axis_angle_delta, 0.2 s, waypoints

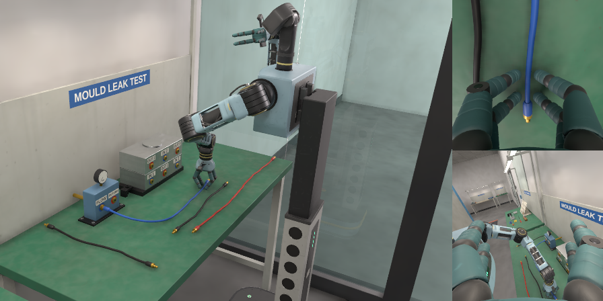R 305 -209 669, 26 96 -7, 93 -27 -23, 112, tips 19 -66 131, 19 66 131, -19 66 131, -19 -66 131. L 373 -8 15, 0 0 -100, 98 18 0, 16, tips 18 16 131, 19 -16 131, -19 -16 131, -19 16 131. Base. Camera -483 1637 948, 39 -84 -38, -90 -44 7

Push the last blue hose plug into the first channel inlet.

right position: 0.1 0.0 0.0; rotation: -0.85 -0.53 -0.04 0.1
left position: 0.0 0.0 -0.2; rotation: 0.43 0.80 0.43 0.1; gripper: 0.6; thumb: 0.0 -0.4 0.0; index: 0.0 0.5 0.0; middle: 0.0 0.5 0.0; ring: 0.0 -0.5 0.0
base: 0.0 0.0 0.0
